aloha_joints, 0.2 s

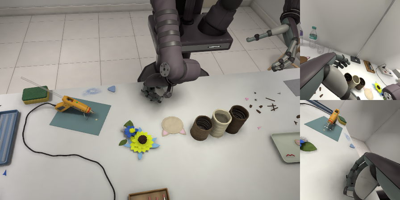R joints -3 40 -14 84 138 -83 -39, 549 -319 4, -1 -2 -100, -64 -77 2, 0, tips 17 32 121, 18 46 122, 7 36 68, -9 35 60, -22 34 54. L joints -35 8 -21 108 43 16 7, 607 38 278, 18 -84 -51, -96 -25 8, 114, tips 15 24 137, 21 -109 141, 4 -109 141, -13 -110 136, -28 -111 118. Torso joints 360. Camera 1128 -465 722, -62 15 -77, 17 98 5
[-0.607, 0.145, -0.373, 1.884, 0.754, 0.278, 0.127, 1.00, 0.015, 0.024, 0.137, 0.021, -0.109, 0.141, 0.004, -0.109, 0.141, -0.013, -0.110, 0.136, -0.028, -0.111, 0.118, -0.058, 0.705, -0.242, 1.465, 2.411, -1.443, -0.673, 0.00, 0.017, 0.032, 0.121, 0.018, 0.046, 0.122, 0.007, 0.036, 0.068, -0.009, 0.035, 0.060, -0.022, 0.034, 0.054, 0.360]

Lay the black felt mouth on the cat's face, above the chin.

[-0.607, 0.145, -0.373, 1.883, 0.754, 0.278, 0.127, 1.00, 0.015, 0.024, 0.137, 0.021, -0.109, 0.141, 0.004, -0.109, 0.141, -0.013, -0.110, 0.136, -0.028, -0.111, 0.118, -0.066, 0.682, -0.239, 1.456, 2.411, -1.473, -0.688, 0.00, 0.018, 0.036, 0.119, 0.019, 0.042, 0.120, 0.007, 0.037, 0.067, -0.009, 0.035, 0.060, -0.022, 0.034, 0.054, 0.360]
